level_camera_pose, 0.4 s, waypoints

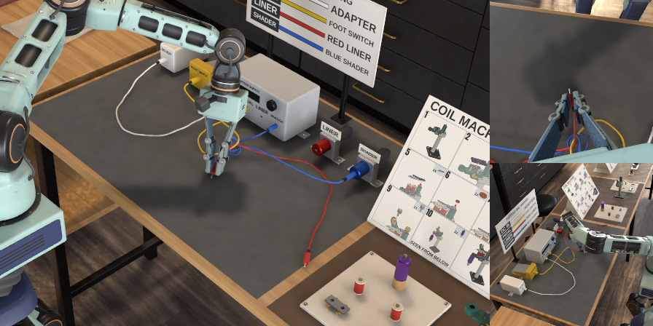R -16 1147 1438, -9 97 -25, -94 0 33, 11. Base. Camera 1175, 3 62 78, 100 -5 0
R496787610491597475406500533011 B500500500

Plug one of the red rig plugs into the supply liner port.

R496773607501597475400500497000
